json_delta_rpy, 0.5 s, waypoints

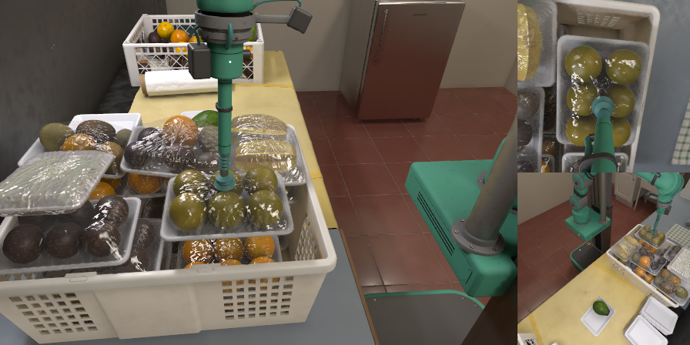R -84 619 271, -11 5 -99, -96 -28 9, 0. Camera -516 597 623, 79 -5 -61, -6 -100 0

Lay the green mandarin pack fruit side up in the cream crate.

{"arm": {"position": {"x": 0.0, "y": 2.4, "z": -56.4}, "rotation": {"roll": -0.5, "pitch": -0.5, "yaw": 0.0}}}
